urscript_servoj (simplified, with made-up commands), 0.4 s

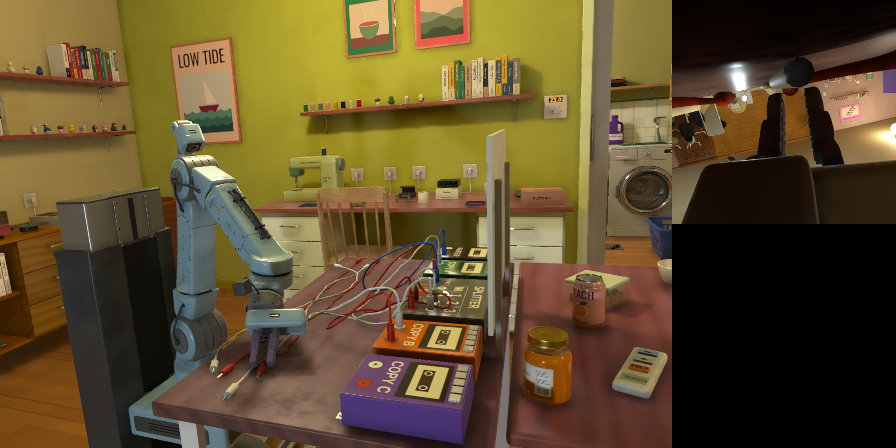R joints 17 5 -9 124 -90 43 -82, 421 -302 22, 23 -78 -58, 96 29 -1, 17. Torso joints 174. Base. Camera 853 -972 392, -37 91 -19, 93 36 -7
servoj([0.3005, 0.0896, -0.1545, 2.1580, -1.5729, 0.7521, -1.4375])
rq_move(194)
set_torso([0.174])
set_base([0.000, 0.000, 0.0000])

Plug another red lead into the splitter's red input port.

servoj([0.3014, 0.1082, -0.1573, 2.1657, -1.6028, 0.7413, -1.3930])
rq_move(255)
